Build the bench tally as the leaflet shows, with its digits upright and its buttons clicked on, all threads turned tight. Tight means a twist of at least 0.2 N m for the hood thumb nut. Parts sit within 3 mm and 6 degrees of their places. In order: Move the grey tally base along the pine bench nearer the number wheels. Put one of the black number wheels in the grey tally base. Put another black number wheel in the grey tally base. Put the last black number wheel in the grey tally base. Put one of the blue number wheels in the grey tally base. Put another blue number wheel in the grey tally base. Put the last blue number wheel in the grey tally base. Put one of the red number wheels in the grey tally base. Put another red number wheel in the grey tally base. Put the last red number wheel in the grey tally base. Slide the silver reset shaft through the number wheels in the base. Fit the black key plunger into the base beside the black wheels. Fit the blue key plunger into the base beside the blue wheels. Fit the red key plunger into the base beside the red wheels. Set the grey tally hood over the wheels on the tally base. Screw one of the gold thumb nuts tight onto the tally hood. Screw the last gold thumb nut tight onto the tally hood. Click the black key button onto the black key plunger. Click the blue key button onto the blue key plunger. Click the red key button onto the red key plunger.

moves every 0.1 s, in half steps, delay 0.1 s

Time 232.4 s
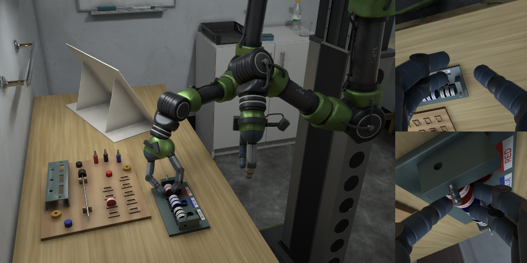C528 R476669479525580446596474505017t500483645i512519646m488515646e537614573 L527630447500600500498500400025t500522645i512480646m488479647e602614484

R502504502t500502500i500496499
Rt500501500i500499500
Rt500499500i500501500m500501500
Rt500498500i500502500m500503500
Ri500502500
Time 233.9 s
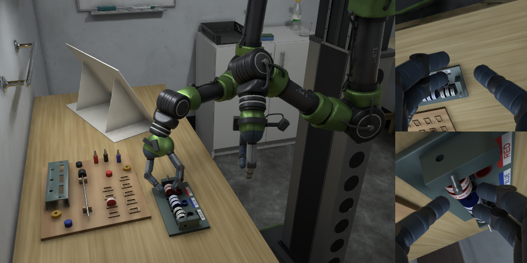C528 R474665478525580446596474505025t500479645i512524647m488519646e536614572 L527630447500600500498500400025t500522645i512480646m488479647e602614484

R393462464492500503500
R374476459490502504500m500501500
R368490458488502504500m500501500
R368498458489502506500
R385504465
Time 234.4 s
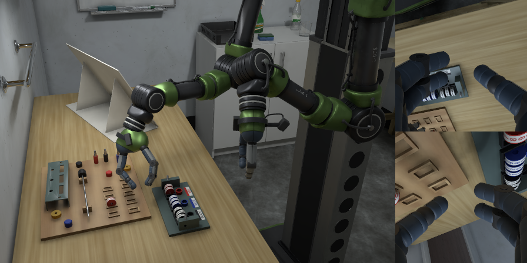C528 R452659470523577441597476506026t500478645i512522647m488521647e520609560 L527630447500600500498500400025t500522645i512480646m488479647e602614484

R409506472493502505500
R443504483
hold
hold
hold
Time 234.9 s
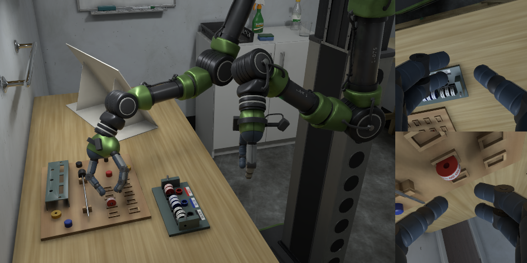C528 R437660466521575438597478507026t500478645i512521647m488521647e510604555 L527630447500600500498500400025t500522645i512480646m488479647e602614484

R500500502500500500500
hold
hold
R502516500
R502532500
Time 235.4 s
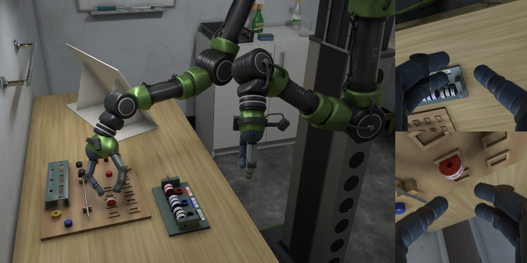C528 R437660466521575438597478507026t500478645i512521647m488521647e510604554 L527630447500600500498500400025t500522645i512480646m488479647e602614484

R502546502
R502548502
R500534502
hold
R502506502
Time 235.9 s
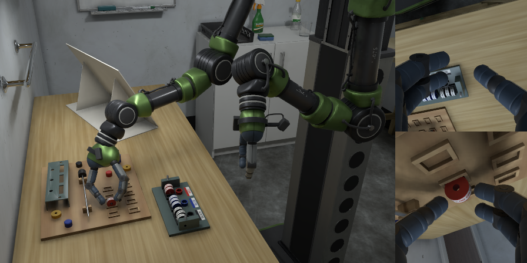C528 R437668465521575438597478507026t500478645i512521647m488521647e509603553 L527630447500600500498500400025t500522645i512480646m488479647e602614484

R502502502t500504500i500496500m500496500
Rt500505500i500495500m500495500
Rt500505500i500495500m500495500
Rt500501500i500499500m500499500
Rt500503498i500496498m500498499
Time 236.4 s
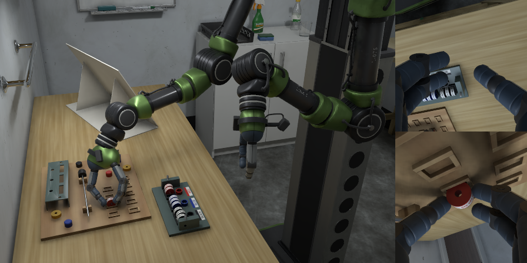C528 R437669466521575438597478507019t500481646i512519647m488517647e509603553 L527630447500600500498500400025t500522645i512480646m488479647e602614484

Rt500507497i500493497m500496498
hold
Rt500507498i500492498m500496499
hold
Ri500491497
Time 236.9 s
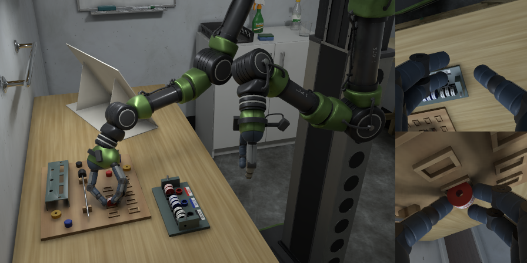C528 R437669466521575438597478507015t500484644i512519647m488513645e509603553 L527630447500600500498500400025t500522645i512480646m488479647e602614484

Rt500502500i500492498m500501501
Rt500500501i500494498m500503501
R502496502
R510480502502500500500t500502499
R525462504506500501500t500504499
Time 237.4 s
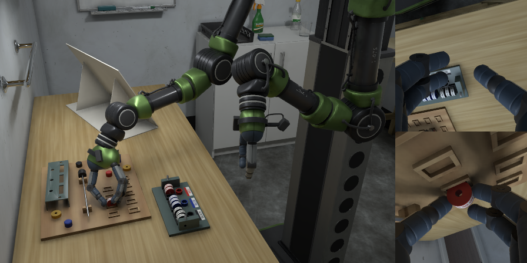C528 R437669466521575438597478507018t500482646i512519647m488514646e509603554 L527630447500600500498500400025t500522645i512480646m488479647e602614484

R558448509514500502500
R592446516521500503500
R619458522527500502500i500494499m500499500
R633474524529502504500t500505498i500493498
R638488525531502503500t500506498m500498500
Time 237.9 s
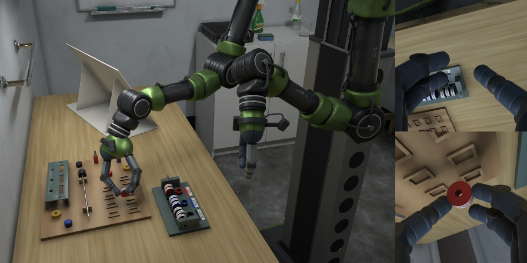C528 R452660468520583447598479504017t500482646i512519647m488514646e522609559 L527630447500600500498500400025t500522645i512480646m488479647e602614484

R635498523531502503500i500492497m500498499
R617504520527500502500t500506498i500491497m500497499
R592506516520500501500t500507497i500490497
R560506511
R533502507t500504499i500492498m500501501
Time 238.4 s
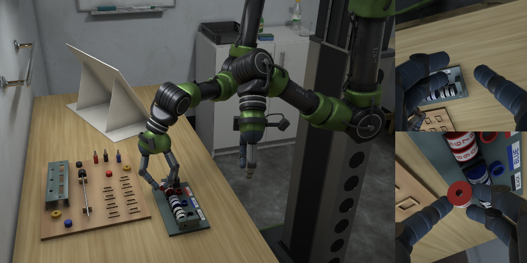C528 R475661472518591463598481499014t500484645i512519647m488511645e532612564 L527630447500600500498500400025t500522645i512480646m488479647e602614484

R517502505t500501500i500493498m500503501
R509500503502500500500
hold
hold
hold
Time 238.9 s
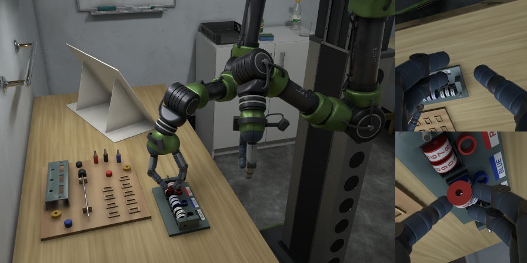C528 R478661473518592465598481499017t500483645i512519647m488514646e533612564 L527630447500600500498500400025t500522645i512480646m488479647e602614484

R500508502
R499518504
R499524506498498498500
R499526508
R499526508
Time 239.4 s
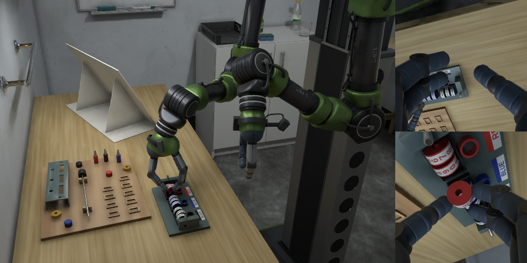C528 R478664473518592465598480499017t500483645i512519647m488514646e533612565 L527630447500600500498500400025t500522645i512480646m488479647e602614484

R499522508
R499516506496500499500
R500508502490500498500
R501504504479500493500
R501504506468500489500t500504499m500499500
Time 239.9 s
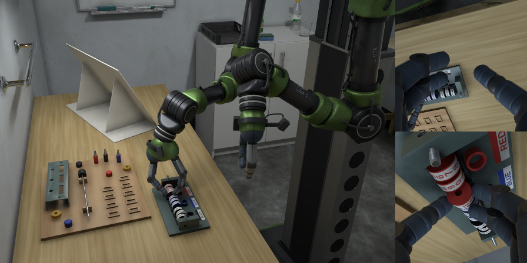C528 R478667474519591463598479500017t500483645i512519647m488514646e534613566 L527630447500600500498500400025t500522645i512480646m488479647e602614484

R500502510460500488500i500492497m500498499
R498502510457500486500t500505498
R498504510464500487500t500504499i500493498m500499500
R497504509470502490500t500503499i500494498m500501500
R499506506481502495500
